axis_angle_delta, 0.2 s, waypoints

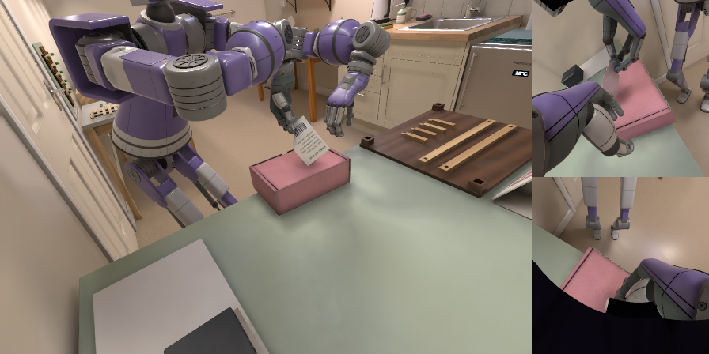R 441 -23 962, 56 -43 -71, -56 43 -71, 0, tips 12 50 121, 21 50 124, 1 53 123, -13 50 122. L 549 72 930, 3 6 -100, 46 88 7, 47, tips 15 -16 124, 21 -77 125, 4 -78 125, -12 -79 121. Base. Camera 696 -633 1261, -42 71 -56, 90 42 -14

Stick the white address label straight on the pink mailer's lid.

right position: 0.1 -0.1 0.0; rotation: 0.95 0.20 -0.23 0.3; gripper: 0.1; thumb: 1.5 2.0 -1.1; index: -0.2 -1.4 -0.7; middle: 0.4 -1.2 -0.7; ring: 0.0 0.1 0.0
left position: 0.0 0.0 0.0; rotation: 0.33 -0.53 0.78 0.1; gripper: 4.6; thumb: 0.0 0.0 0.0; index: 0.0 0.0 -0.1; middle: 0.0 0.0 0.0; ring: 0.0 0.0 0.0
base: 0.0 0.0 0.0
